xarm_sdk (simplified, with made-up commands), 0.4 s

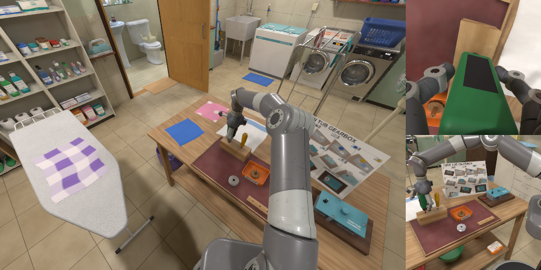R 762 102 937, 0 0 -100, 94 -35 0, 55, tips 0 -39 176, 30 121 160, 0 38 178, -30 124 158. Base. Camera 20 169 1679, 69 11 -72, 16 -99 0
arm.set_servo_cartesian([762.3, 102.2, 936.9, 180.0, -0.2, 69.6])
arm.set_gripper_position(305)
arm.move_thumb(0.0, -39.5, 176.0)
arm.move_index(30.3, 120.9, 160.4)
arm.move_middle(0.0, 38.4, 178.3)
arm.move_ring(-30.3, 124.1, 157.6)
base.move(0.0, 0.0, 0.0)

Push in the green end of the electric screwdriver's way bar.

arm.set_servo_cartesian([762.1, 102.2, 936.9, 180.1, -0.2, 69.6])
arm.set_gripper_position(133)
arm.move_thumb(0.0, -29.9, 173.3)
arm.move_index(30.3, 112.8, 166.5)
arm.move_middle(0.0, 20.4, 173.8)
arm.move_ring(-30.3, 113.7, 166.9)
base.move(0.1, 0.0, 0.0)
